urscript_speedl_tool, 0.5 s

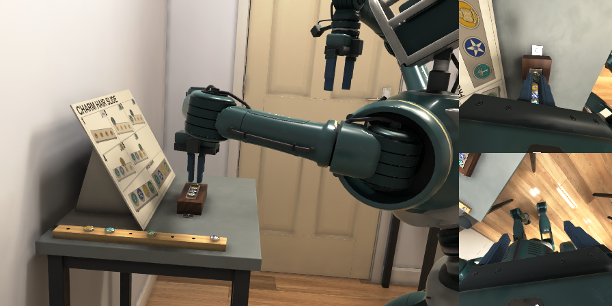R 278 51 1031, 0 100 0, 58 0 81, 110. L -71 318 1035, 0 100 0, 98 0 -21, 12. Base. Camera 1178, 1 23 97, 100 -7 0

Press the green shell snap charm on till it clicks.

speedl(in_tool([0.000, 0.000, 0.000, 0.00, 0.00, 0.00]), a=5) # right
rq_move(0) # right
speedl(in_tool([0.001, 0.000, 0.033, 0.00, 0.00, 0.00]), a=5) # left
rq_move(226) # left
set_base([0.000, 0.000, 0.000])
